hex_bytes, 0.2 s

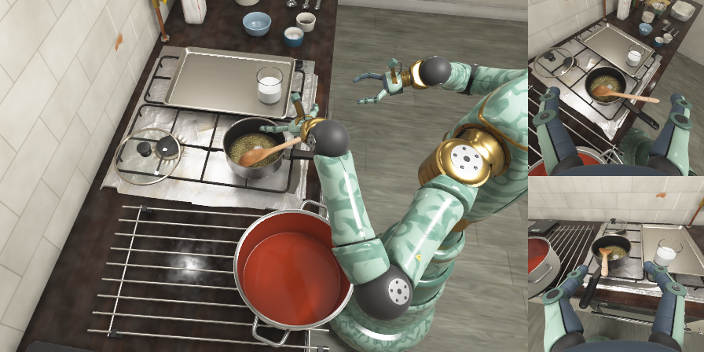R 225 684 666, -95 32 -2, -3 -2 100, 56, tips 0 -34 96, 0 33 97. L 48 607 518, -33 56 76, 90 -7 43, 83, tips 0 60 90, 0 -59 91. Camera 952, 0 85 53, 100 0 0

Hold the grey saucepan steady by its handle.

65C6DB8D97A46EA8895188008008008008008008278F3A0184B7DA7FD000800800800800800800
